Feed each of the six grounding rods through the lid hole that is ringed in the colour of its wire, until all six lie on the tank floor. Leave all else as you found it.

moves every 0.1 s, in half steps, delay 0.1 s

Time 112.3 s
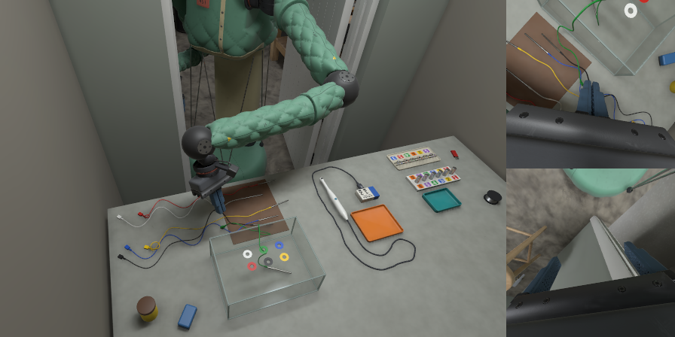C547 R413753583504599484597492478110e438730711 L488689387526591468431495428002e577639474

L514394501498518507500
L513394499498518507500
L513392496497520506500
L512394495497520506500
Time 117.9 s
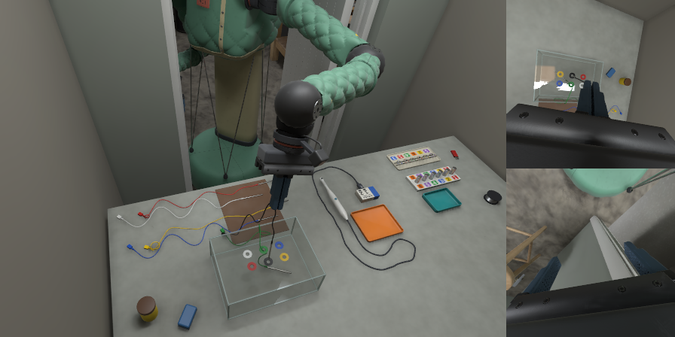C547 R413753583504599484597492478110e438730711 L519637351489589456405477477002e591619478

hold
hold
L500496503
hold
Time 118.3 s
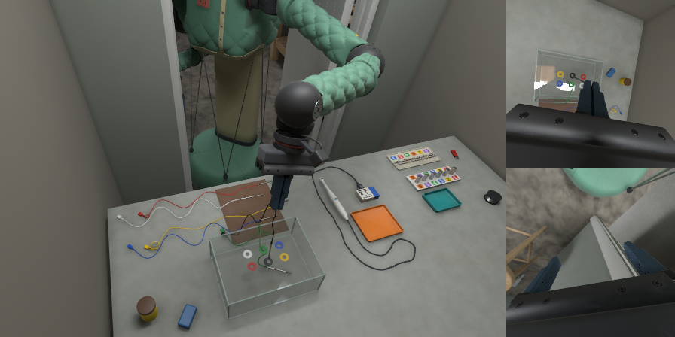C547 R413753583504599484597492478110e438730711 L519637351489589456405477477002e591619478

hold
hold
L504498502
L508502500
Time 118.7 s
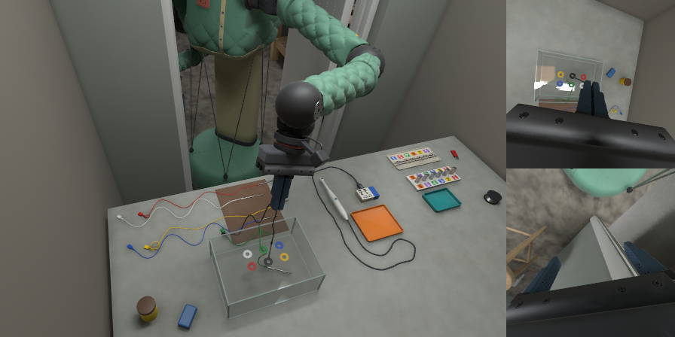C547 R413753583504599484597492478110e438730711 L519638351489589456405477477002e591619478

L506506500
L501510501
L496516504
L493522507500498500500
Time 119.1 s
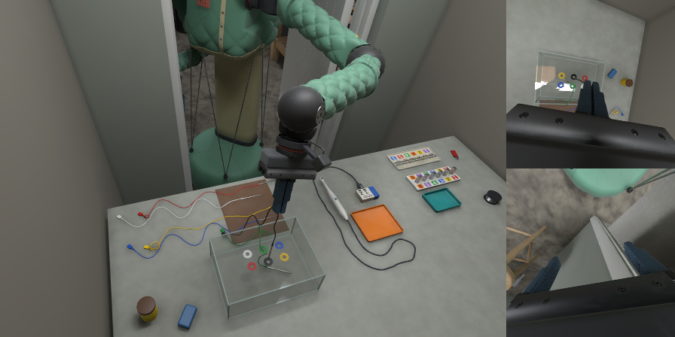C547 R413753583504599484597492478110e438730711 L520640350489589456405477477002e592620478

L494530505500490500500
L501536504500482500500
L522528512500478500500
L547518525500476500500
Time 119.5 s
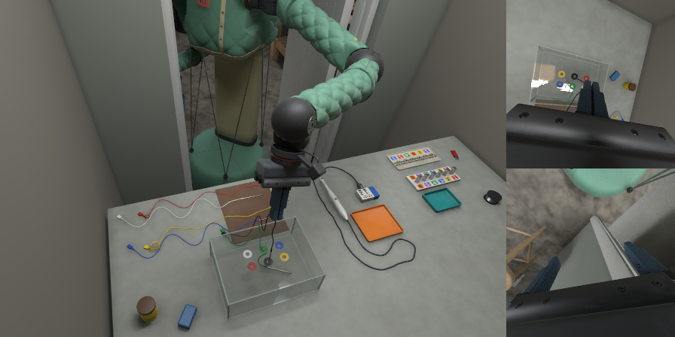C547 R413753583504599484597492478110e438730711 L521649352494589456409477466002e593623480

L564516542500476500500
L567526553500478500500
L559540554500478500500e555512537
L540560539500478500500e537512526
